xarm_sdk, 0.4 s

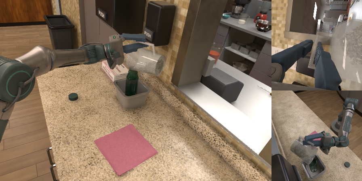R 743 288 374, 90 -36 26, 32 11 -94, 13. Camera 304 -372 668, 44 69 -57, 87 -48 9
arm.set_servo_cartesian([743.1, 288.1, 373.7, -74.4, 12.4, -108.2])
arm.set_gripper_position(123)

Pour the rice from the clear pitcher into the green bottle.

arm.set_servo_cartesian([789.6, 312.8, 373.2, -88.2, -3.6, -113.1])
arm.set_gripper_position(0)
